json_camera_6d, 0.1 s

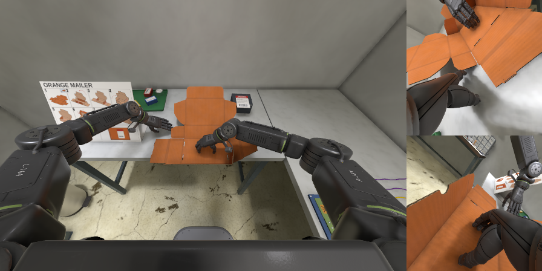R 17 80 682, -1 62 79, -100 -7 5, 60, tips 13 3 105, 18 75 106, 3 75 105, -10 76 102, -22 75 92. L -264 -25 764, -19 45 88, -97 4 -23, 63, tips 18 -48 98, 22 -120 81, 3 -128 87, -15 -122 82, -33 -103 72. Base. Head 0 52. Camera 1449, 0 -62 -78
{"right": {"position": [0.017, 0.080, 0.682], "rotation": [-0.087, 0.783, -0.615, -0.996, -0.072, 0.050], "gripper": 0.060, "thumb": [0.013, 0.003, 0.105], "index": [0.018, 0.075, 0.106], "middle": [0.003, 0.075, 0.105], "ring": [-0.010, 0.076, 0.102], "little": [-0.022, 0.075, 0.092]}, "left": {"position": [-0.264, -0.025, 0.764], "rotation": [0.140, 0.895, -0.425, -0.972, 0.042, -0.232], "gripper": 0.063, "thumb": [0.018, -0.048, 0.098], "index": [0.022, -0.120, 0.081], "middle": [0.003, -0.128, 0.087], "ring": [-0.015, -0.122, 0.082], "little": [-0.033, -0.103, 0.072]}, "base": [0.000, 0.000, 0.000], "head": [-0.001, 0.900]}

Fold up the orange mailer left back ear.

{"right": {"position": [0.017, 0.085, 0.687], "rotation": [-0.087, 0.783, -0.615, -0.996, -0.069, 0.053], "gripper": 0.060, "thumb": [0.013, 0.003, 0.105], "index": [0.018, 0.075, 0.105], "middle": [0.003, 0.076, 0.105], "ring": [-0.010, 0.077, 0.102], "little": [-0.023, 0.078, 0.090]}, "left": {"position": [-0.252, -0.016, 0.734], "rotation": [0.210, 0.872, -0.442, -0.958, 0.092, -0.273], "gripper": 0.063, "thumb": [0.018, -0.049, 0.098], "index": [0.022, -0.120, 0.081], "middle": [0.003, -0.130, 0.084], "ring": [-0.014, -0.121, 0.083], "little": [-0.032, -0.103, 0.071]}, "base": [0.000, 0.000, 0.000], "head": [0.000, 0.899]}
